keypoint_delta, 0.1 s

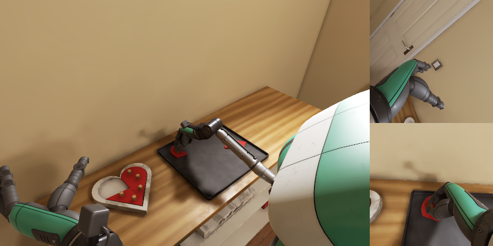R -14 711 777, -42 89 -15, -33 0 94, 1, tips 15 35 124, 16 60 125, 7 43 73, -10 40 66, -22 39 59. L -223 309 281, -29 -3 96, 96 4 29, 96, tips 15 12 123, 21 -106 124, 4 -106 125, -13 -107 122, -28 -104 102. Base. Camera 748, 2 60 80, 100 -3 0

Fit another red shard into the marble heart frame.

R500499500498501504501501496t500506498i500494499m500500497r500500497l501500497 L500500500 B500500500
